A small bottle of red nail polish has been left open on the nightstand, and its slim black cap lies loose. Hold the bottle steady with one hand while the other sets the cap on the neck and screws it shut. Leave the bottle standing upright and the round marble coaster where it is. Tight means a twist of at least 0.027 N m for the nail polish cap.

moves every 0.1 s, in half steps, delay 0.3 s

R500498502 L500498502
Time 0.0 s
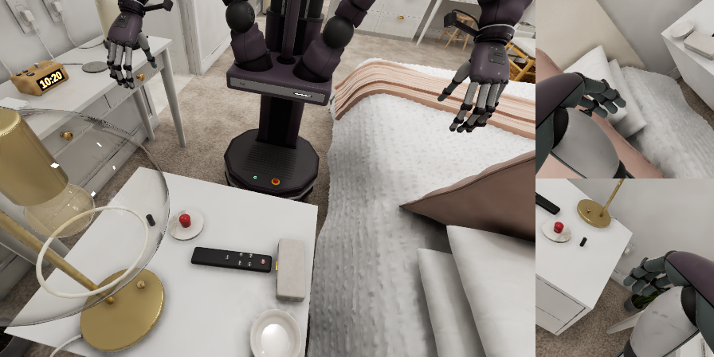C548 R413592432500600500478500402114t515476637i521609641m504609641r487610636l472611618e447493533 L619576383500600500522500598114t515524637i521391641m504391641r487390636l472389618e604495492

hold
Li501500500r500512501l500503502
Li502500500m501500500r501549491l498528508
Li502500500m502500500r502571464l501567494
Lr504559438l505575459
Li501500500r502527452l506545439
Ll504511455
Lr501501492l502499484
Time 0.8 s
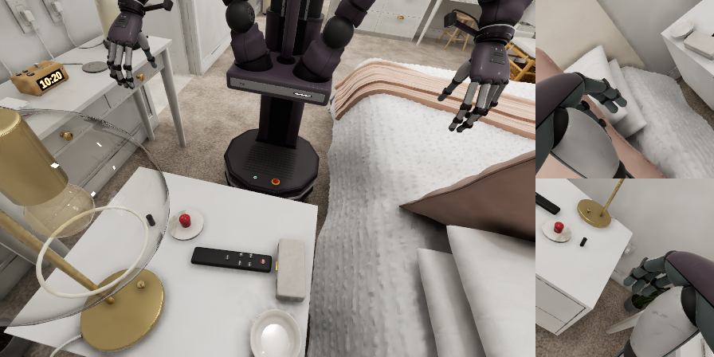C548 R413592432500600500479500402114t515476637i521609641m504609641r487610636l472611618e447493533 L619576383500600500521500598114t515525637i523391641m505391641r489455612l472443621e604495492

Lr500499493l501498495
Lr500499495
Ri501500500r500488501l500497502
Ri502500500m501500500r501451491l498472508
Ri502500500m502500500r502429464l501433494
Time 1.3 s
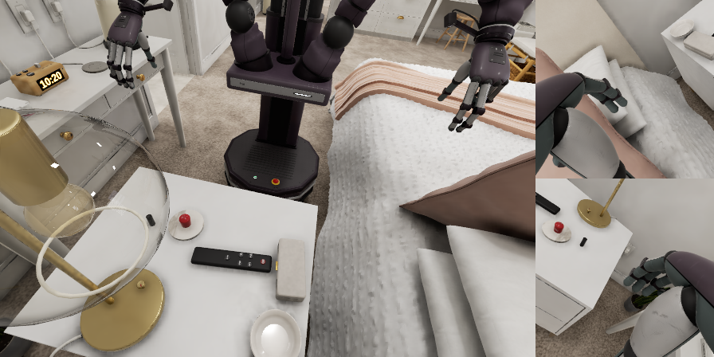C548 R413592432500600500479500402114t515476637i521609641m504609641r487610636l472611618e447493533 L619576383500600500522500598114t515525637i524391641m506391641r491468571l478469564e604495492

Rm502500500r504441438l505425459
Ri501500500r502473452l506455439
Rl504489455
Rr501499492l501503482
Rt500501500i500499500m500499500r500501493l501502495 Lt500499501i500501500m500501500
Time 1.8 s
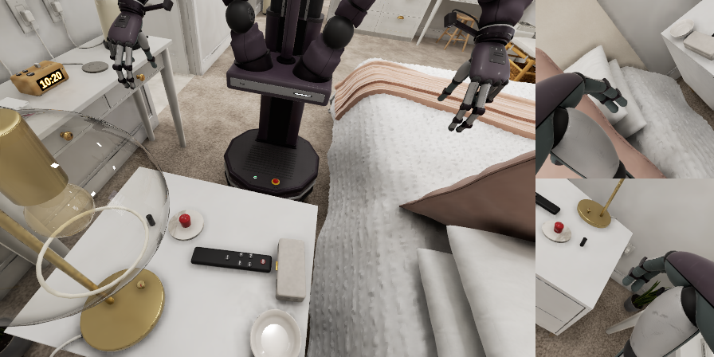C548 R413592432500600500479500402114t515475637i523609641m506609641r490533586l475532595e447493533 L619576383500600500522500598114t515525637i524391641m506391641r491468570l478468563e604495492

R500500500t500511502i500488500m500488500r500501495 L496500500t500489502i500512500m500512500
R502502496t500514502 L490502499500500502500
R501502490500498500500t500515502i500489500m500488500 L482506497500500504500t500486501i500511500m500512500
R503504484i500489500m500488500 L474508493500500506500t500486500i500511500m500512500
R505504478500496500500i500488500m500488500 L465512492501498510500t500487500i500512500m500512500
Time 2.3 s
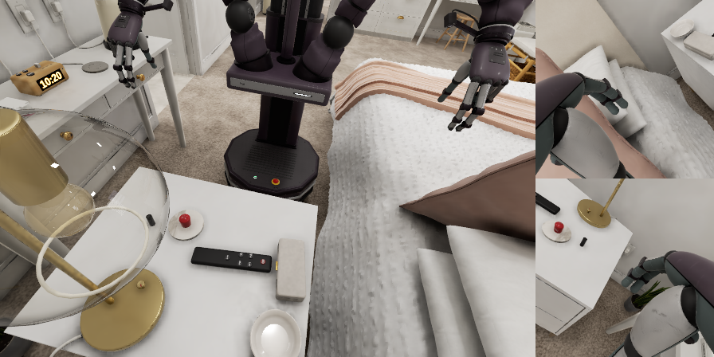C548 R413592432500600500479500402113t515477638i524605641m506606641r491532570l477532563e447493533 L619576383500600500521500598112t515521638i524395641m506394641r491468570l478468563e604495492

R506508472500494500500i500489500m500488500 L455516488501498512500t500489500i500511500m500512500
R508510464498494500500t500504498i500488500m500488500 L445522485503498516500t500496500i500505500m500505500
R508512458498494500500t500509499i500488500m500488500 L433526482503498518500t500497500i500505500m500505500
R509514449498492500500t500511500i500495500m500495500 L421532476503498520500t500498501i500502500m500501500r500500499l500500499
R511516443500492500500t500511500i500495500m500495500 L410536475501498520500t500490500i500505499m500505499r500500497l500500497
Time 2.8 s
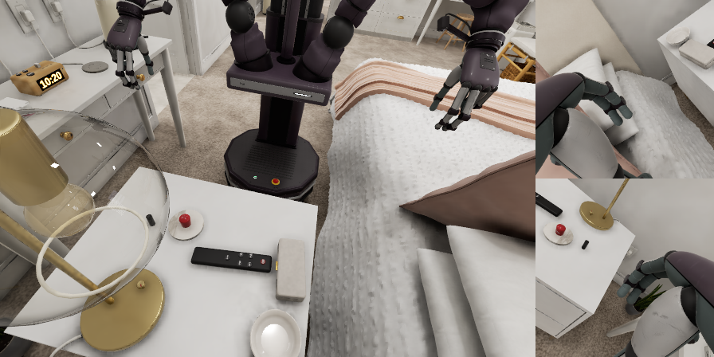C548 R414593427500600500481500402076t515493640i524584641m506583641r491532570l478532563e446494529 L612579380494600501521500598067t515498640i524416641m506417641r491468570l478468563e603495490

R513520437500492500500t500510500 L398542472503498522500t500497500i500502499m500502499r500500499l500500499
R514522431500492500500t500502500i500496499m500496499r500500499l500500499 L390544468503498522500t500491499i500506499m500506499r500500498l500500498
R514524427498490500500t500501500i500499500m500499500r500499500 L384548466503496524500t500505500i500499501m501498501r500500502l500500502
R514524425498490500500t500502500 L382548464501496524500i500498501
R514524425498490500500t500506500i500497500m500498500r500500499 L382550466501496524500
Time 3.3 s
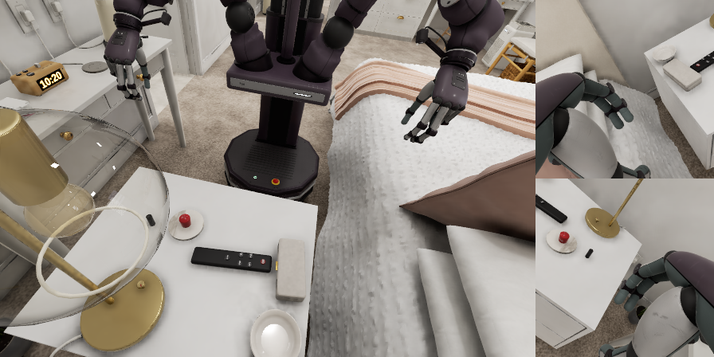C548 R416597415500600500487500401048t515509640i524573641m506573641r491532570l478532563e443496519 L593587375479598503519501598056t515492640i524421640m506421640r491468568l478468561e600496482

R514526425500492500500t500513498i499493498m500493498r500500497l500501497 L382550466503498522500m500499500
R516526425500492500500t499500500i500501500m500501500r500501500l500500501 L382550468503498522500
R516528425500492500500t500496500 L382550468503498522500
R514528427498492500500r500500502 L382550468501496524500
R514528427498490500500 L382552468501496524500
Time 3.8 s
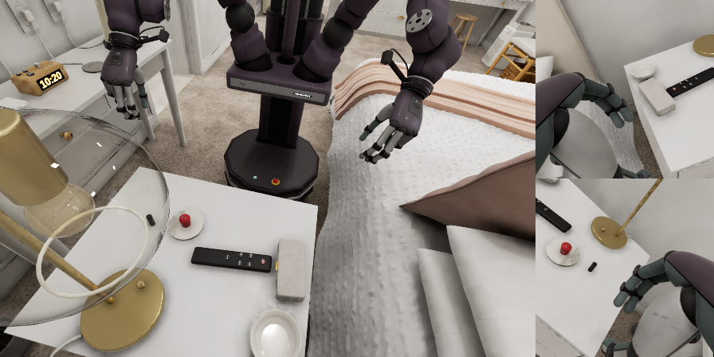C548 R419603399500600500494500400035t515518639i523567639m506568639r491532568l478532560e440502504 L567597367464593505517501599061t515496640i524420641m507419641r491468570l478468563e595500470

R514530427498490500500 L382552466503496524500
R514530427498492500500 L382552466503498522500
R514532427498492500500 L382554468503498522500
R514532429500492500500 L382554468501498524500
R516534429500490500500 L382554470501496524500
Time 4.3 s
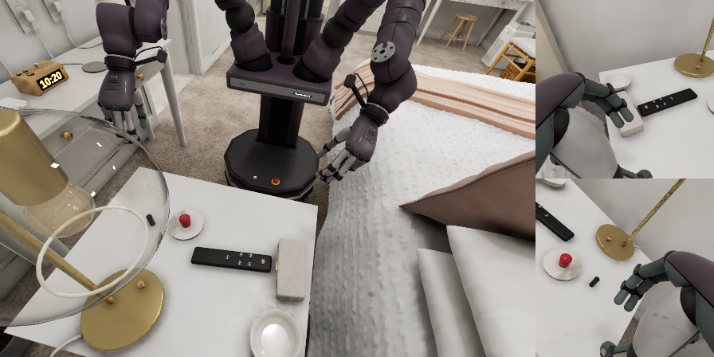C548 R422609384500600500500500400046t515511640i524572641m506572640r491532570l478532563e437510490 L543607361450586506515501599062t515496640i524420641m507419641r491468570l478468563e591509456

R514536429498490500500 L382554470501496524500
R514538431498492500500 L382556470503496524500
R512540433498492502500 L384558470503496524500
R514542435498492500500 L386556472503496522500
R513544439498490500500 L390556474501496522500
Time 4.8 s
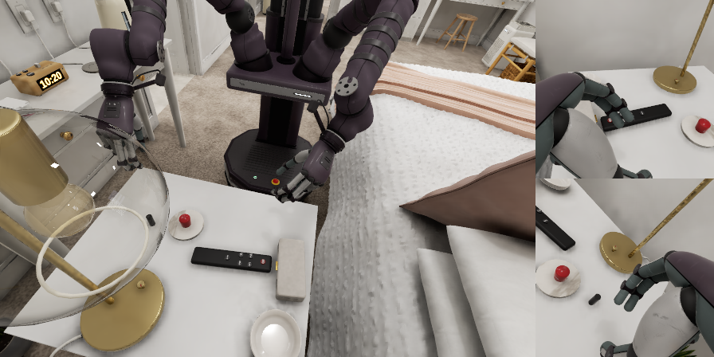C548 R425616368500600500506500400046t515511640i524572641m506572640r491532570l478532563e435522477 L517619354436577507513501599062t515496640i524420641m507419641r491468570l478468563e586523441

R511544447500492500500 L398552476501498522500
R509542453500492500500 L407550479501498520500
R510540459 L415546481501498518500
R508540465498494500500 L423544484501496516500
R505538474 L431542488501496514500
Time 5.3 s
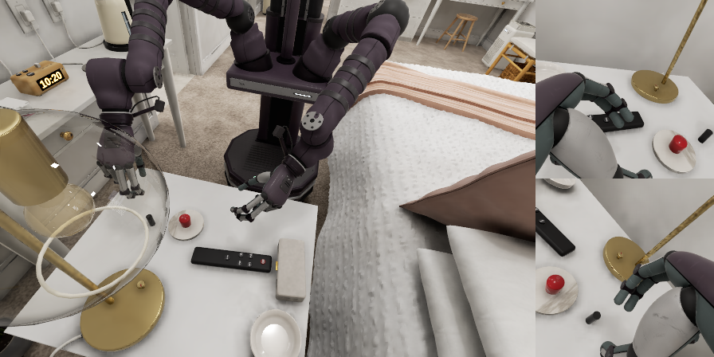C548 R427626354500600500513500401046t515511640i524572641m506572640r491532570l478532563e436537466 L492630348425565508511500599062t515496640i524420641m507419641r491468570l478468563e580543429

R507536480498494500500 L439538491501498512500
R505532486 L448532493501498510500
R503530490 L454528495
R502524494 L464524496500498504500
R502518498 L472520500
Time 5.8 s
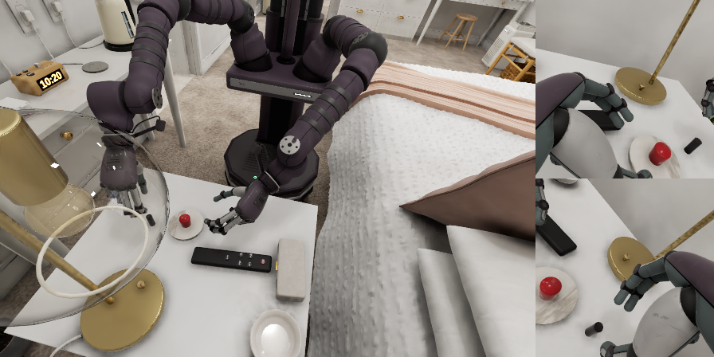C548 R429635346500600500517500402046t515511639i524572641m506572640r491532570l478532563e437550459 L474641344417556508510500600062t515496640i524420641m507419641r491468570l478468563e573561424

R502514500 L478516501500500502500
R502512500 L482514503
R502508500 L488510501
hold
hold
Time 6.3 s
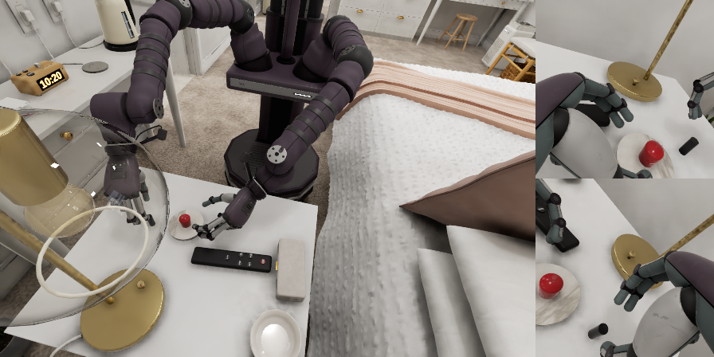C548 R429640345500600500518500402046t515511640i524572641m506572640r491532570l478532563e438555457 L466646344416553508509500600062t515496640i524420641m507419641r491468570l478468563e566569424

hold
R500498504
hold
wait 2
R502496504 L502496504
R502494504 L502494504
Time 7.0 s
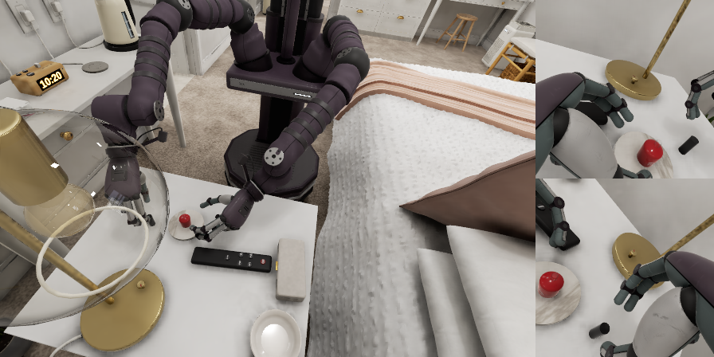C548 R429641345500600500518499402046t515511640i524572641m506572640r491532570l478532563e438556457 L465647343416553508509500600062t515496640i524420641m507419641r491468570l478468563e565571424

hold
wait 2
R502500502t500502500i500499500m500499500 L498500502t500499500i500501500m500501500
R502512502t500506500i500495500m500495500 L488506503t500494500i500505500m500505500
R504526502 L476514505
R502538502t500504500i500495500m500495500 L464520506t500496500i500505500m500505500
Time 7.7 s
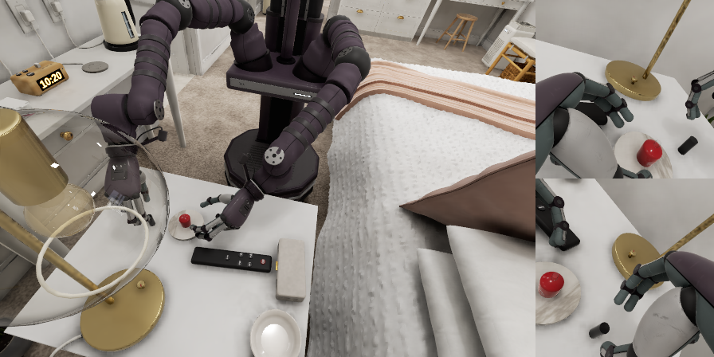C548 R429641345500600499518499402046t515511639i524572641m506572640r491532570l478532563e438555457 L465646344416553508509500600062t515496640i524420641m507419641r491468570l478468563e565570424

R502542502500498502500t500503500i500495500m500495500 L458524506i500505500m500505500
R502540502t500503500i500495500m500495500 L460522504i500505500m500505500
R502532502t500504500i500495500m500495500 L466520506t499499500i500505500m500505500
R502524502t500504500i500495500m500495500 L478514503t499497500i500505500m500505500
R502514502t500504500i500495500m500495500 L486508505i500505500m500505500
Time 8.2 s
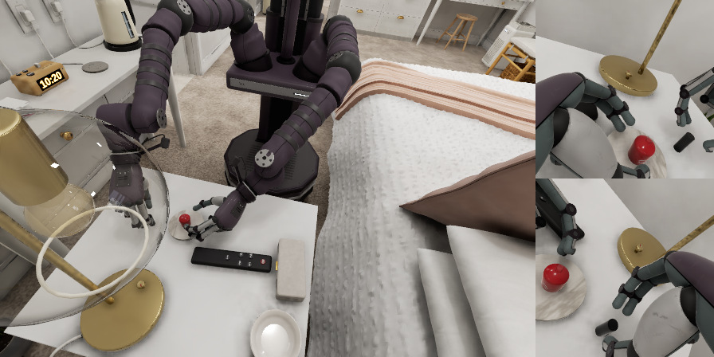C548 R429647345500600500518500402032t515518640i524565641m506565640r491532570l478532563e438559456 L459650344416553508509500600048t516490640i524428641m507427641r491468570l478468563e560574424

Rt500504500i500495500m500495500 L494502502t500496500i500505500m500505500
Rt500504500i500495500m500495500 Lt500496500i500505500m500505500
Rt500504500i500495500m500495500 Lt500495500i500505500m500505500
R502498502502500500500t499504500i500495500m500495500 Lt500495500i500506500m500505500
Rt499505500 Lt500495500i500506500m500505500
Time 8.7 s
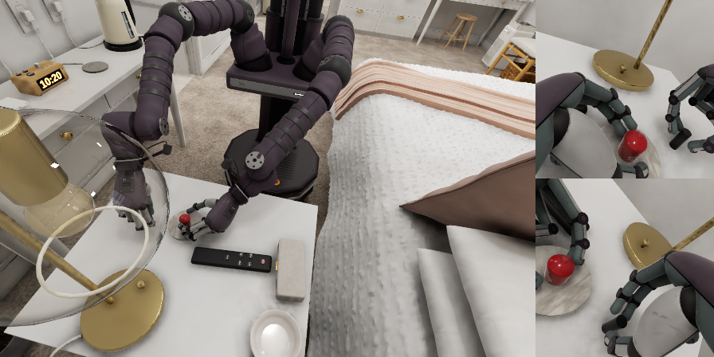C548 R429652345500600500519500402020t515523640i524558641m506557641r491532570l478532563e439562455 L455653345416553508509500600038t515487640i524435641m506434641r491468570l478468563e554577425

Rt500505500 Lt500495500i500503500m500505500
Rt501509497i499496498m500495497r500500499l500500498 Lt500500499i500500499m500505500
R502496502t502519494i498491496m500490495r500500496l500500497 Lt501493498i499505498m500503498
R502490502t502523492i497489495m499487493 L502492502t501481496i498510496m499507496r500500497l500500497
R502476504498496500500t501518494i498491496m499489494r500500496l500501497 L502484504498502500500t502471493i497515495m499511494r500500496
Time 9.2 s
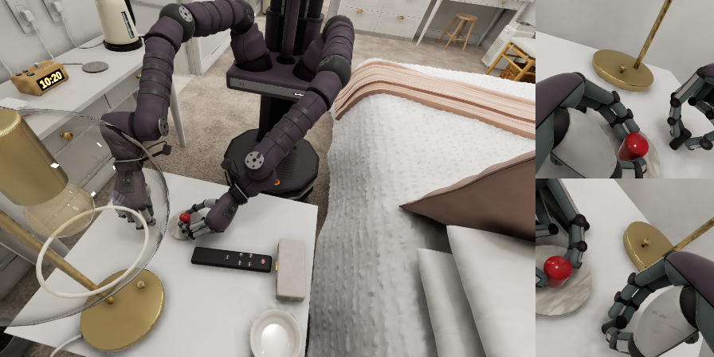C548 R429652345500600501519501402009t515528640i524551641m506552641r491532570l478532563e439563455 L455653345416553508509500600026t515482640i524441642m507441641r491468570l478468563e554577425

R504454508498490500500t501515495i498493497m500490495r500501496l500501497 L502468506498508500500t503469492i497515495m499512494l500500497
R507432514498480500500t500514496l500501497 L505454512498516500500i497516494m500513494r500499496l500499497
R513406523500470498500t500515496r500501497l500501497 L505434520498524500500l500499497e490450503
R522388533500462498500r500501497l500501497e462456534 L508422528500532500500r500499497l500499497e494444506
R530376542498456498500 L508414536498536498500r500499497l500499497e494440504
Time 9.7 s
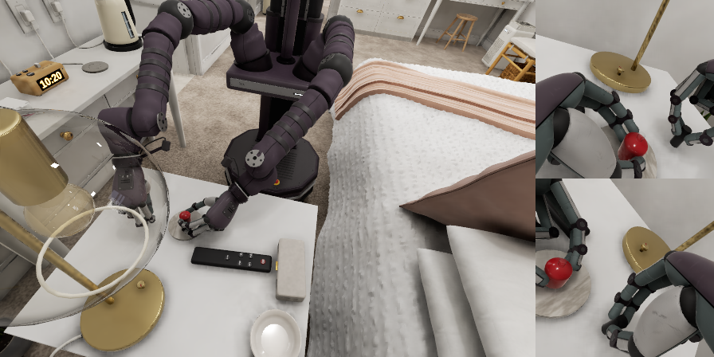C548 R430648345500600500522500402006t516530639i523550640m506552640r491533564l478533558e438561455 L455650345416553509512501599023t515480639i523442641m506443640r491468566l478468559e555576425

R535374548498454498500t501518494i499493497m499489494r500501497l500501497 L510414539498538498500e500446506
R539374552498452498500t501519494i499492497m499488494r500501497 L508416544498538498500r500499497l500499497e500452506
R541378556500452498500r500501498 L510416543498538498500
R545380558500450498500r500502499l499501499 L509416546500540498500r500499497l500499498
R549382559500452496500t501517494i498494497m499489494 L509418548498540498500
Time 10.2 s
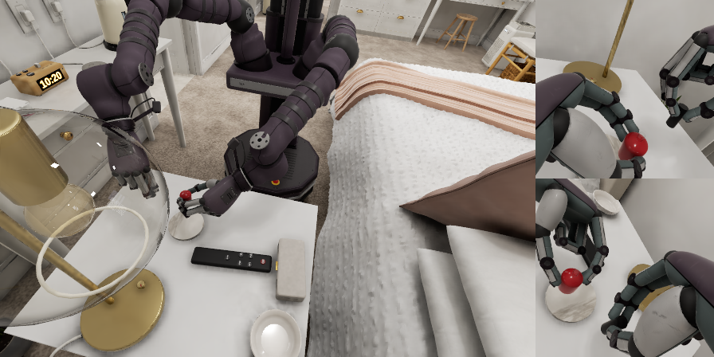C548 R435624352500600499549499413006t516530639i524549640m507552640r491534559l478534553e431550463 L456634352421554528534502594023t515480640i523442641m507443640r491466561l478466555e555564426

R555386561500452496500t501516495 L509420548498540498500
R558392563500452498500t500515496i498495498m499490495 L509420548498538498500
R559404557500452498500 L506426544500538500500
R559418551500452498500m499489495 L506434540500538500500
R558442539500458498500 L506448532498534500500
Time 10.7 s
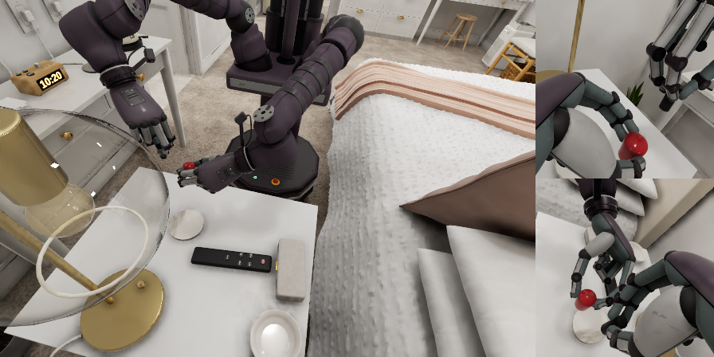C548 R445600364502600498576497435006t516530639i524549640m507552641r491536558l477536552e427539471 L458617363433556548560502580023t515480640i523442641m507443640r491465558l478465552e556554428

R554462527500464498500 L503458526498528498500
R543480518500474498500 L503470520500522500500
R531494508500482498500t500509498i499497499m499493496r500500499 L503480514500514500500
Ri499498499 L503490510500508500500
R510502501502496500500
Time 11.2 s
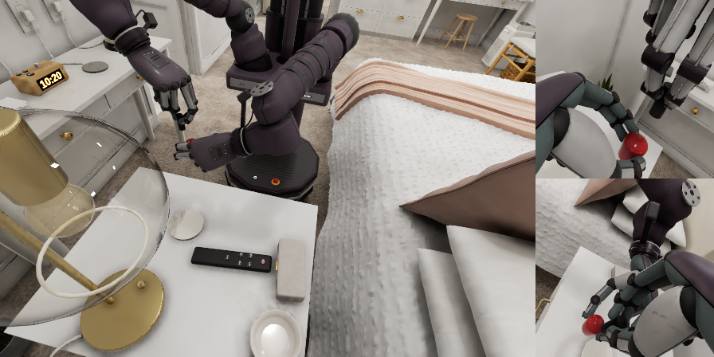C548 R455586372504600498591496460006t516530639i524549640m507552641r491536558l477536552e429534473 L460606370446557562576503565023t515480640i523442641m507443640r491465558l478465552e552553429

R504498502
hold
Rt500511497i500497499 L502498502
hold
R502502504 L502498502502500500500
